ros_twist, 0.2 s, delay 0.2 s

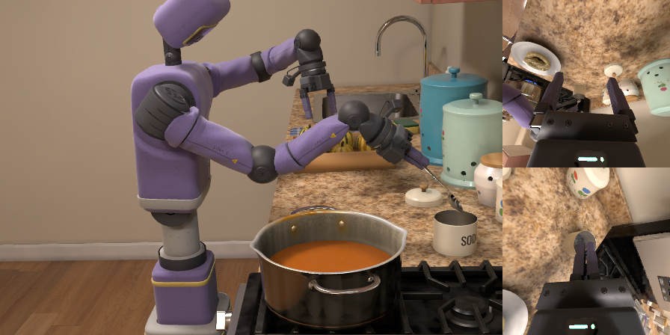R 570 -120 175, 78 10 -62, 59 -45 67, 2. L 362 159 227, 16 -20 -97, 77 63 0, 68. Camera 378 -1395 591, -12 94 -31, 99 11 -7

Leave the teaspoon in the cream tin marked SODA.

right_twist: {linear: {x: 0.019, y: -0.017, z: -0.102}, angular: {x: 0.00, y: 0.00, z: 0.00}}
right_gripper: {position: 0.000}
left_twist: {linear: {x: 0.000, y: 0.000, z: 0.000}, angular: {x: 0.00, y: 0.00, z: 0.00}}
left_gripper: {position: 0.068}
